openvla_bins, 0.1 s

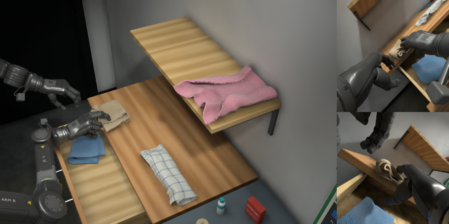R -258 56 1417, 66 23 72, 57 -78 -27, 75, tips 15 2 125, 24 92 125, 6 92 125, -10 40 66, -22 39 60. L -381 -25 1439, 34 66 67, -93 33 15, 40, tips 15 -19 124, 24 -74 126, 6 -74 125, -10 -40 66, -21 -39 60. Base. Camera 1771, -1 -73 -68

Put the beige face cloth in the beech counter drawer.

130 128 128 128 129 130 195 128 128 128 128 128 128 128 128 128 128 128 128 128 128 128 128 128 128 128 128 128 106 128 128 128 128 128 128 128 128 128 128 128 128 128 128 128 128 128 128
